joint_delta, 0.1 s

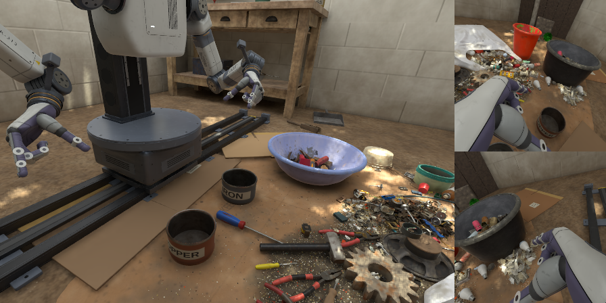R joints -45 100 -42 137 -34 -90 -140, 267 -464 352, 79 6 -61, 4 -100 -5, 72, tips 15 -12 123, 15 106 124, 6 44 75, -10 40 66, -21 39 60. L joints 4 28 -20 123 61 -62 32, 409 32 403, -26 -73 -63, -94 33 0, 72, tips 15 12 123, 15 -106 124, 6 -44 75, -10 -40 66, -21 -39 60. Torso joints 201. Base. Camera 765 -649 577, -45 79 -42, 86 51 5

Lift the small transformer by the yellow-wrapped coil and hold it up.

R500500500502500497499499t500500500i500500500m500500500r500500500l500500500 L499501501501502501499499t500500500i500500500m500500500r500500500l501500500 B501479500
